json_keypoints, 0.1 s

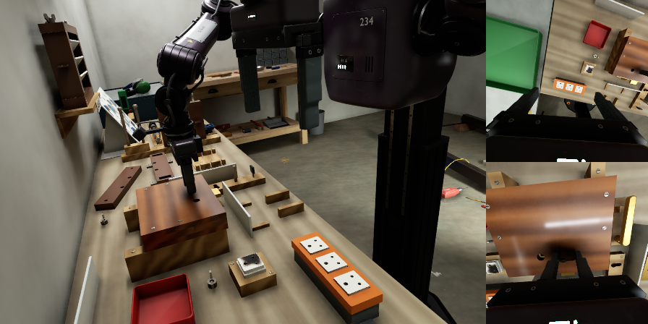R 576 -105 122, 0 0 -100, -16 -99 0, 32. L 555 266 355, 0 0 -100, 0 -100 0, 110. Base. Camera 774 592 445, -42 -83 -37, -87 48 -11
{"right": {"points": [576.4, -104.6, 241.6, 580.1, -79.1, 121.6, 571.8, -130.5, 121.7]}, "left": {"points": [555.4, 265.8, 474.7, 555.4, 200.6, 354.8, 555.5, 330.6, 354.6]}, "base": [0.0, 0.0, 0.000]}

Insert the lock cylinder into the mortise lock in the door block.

{"right": {"points": [575.6, -104.2, 236.9, 576.8, -94.6, 116.9, 573.6, -114.4, 116.9]}, "left": {"points": [555.6, 265.9, 474.6, 555.5, 200.7, 354.7, 555.6, 330.7, 354.5]}, "base": [0.0, -0.1, 0.000]}
